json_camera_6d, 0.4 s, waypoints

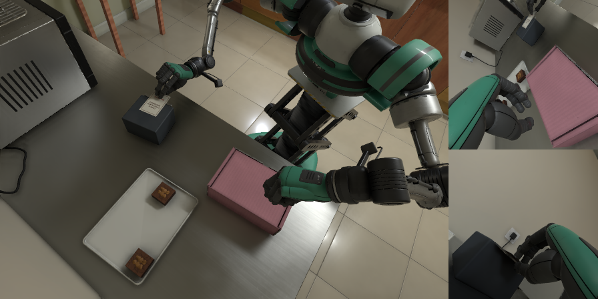R -205 -180 795, -68 73 -3, -10 -13 -99, 0, tips 15 40 125, 24 56 126, 6 54 126, -10 40 66, -22 39 59. L 126 111 554, -26 63 73, 85 51 -13, 14, tips 15 -32 125, 24 -61 125, 6 -61 125, -9 -40 66, -21 -39 60. Base. Camera 1586, 8 -51 -86
{"right": {"position": [-0.205, -0.180, 0.795], "rotation": [0.725, 0.669, -0.164, -0.102, -0.130, -0.986], "gripper": 0.000, "thumb": [0.015, 0.040, 0.125], "index": [0.024, 0.056, 0.126], "middle": [0.006, 0.054, 0.126], "ring": [-0.010, 0.040, 0.066], "little": [-0.022, 0.039, 0.059]}, "left": {"position": [0.126, 0.111, 0.554], "rotation": [0.460, -0.585, 0.668, 0.848, 0.513, -0.134], "gripper": 0.014, "thumb": [0.015, -0.032, 0.125], "index": [0.024, -0.061, 0.125], "middle": [0.006, -0.061, 0.125], "ring": [-0.009, -0.040, 0.066], "little": [-0.021, -0.039, 0.060]}, "base": [0.000, 0.000, 0.000]}

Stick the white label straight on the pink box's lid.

{"right": {"position": [-0.203, -0.192, 0.777], "rotation": [0.726, 0.668, -0.164, -0.103, -0.129, -0.986], "gripper": 0.000, "thumb": [0.016, 0.051, 0.120], "index": [0.023, 0.049, 0.124], "middle": [0.005, 0.047, 0.122], "ring": [-0.010, 0.040, 0.061], "little": [-0.021, 0.040, 0.055]}, "left": {"position": [0.126, 0.111, 0.554], "rotation": [0.460, -0.585, 0.668, 0.848, 0.513, -0.134], "gripper": 0.014, "thumb": [0.015, -0.033, 0.125], "index": [0.024, -0.061, 0.126], "middle": [0.006, -0.061, 0.126], "ring": [-0.009, -0.040, 0.066], "little": [-0.021, -0.040, 0.059]}, "base": [0.000, 0.000, 0.000]}
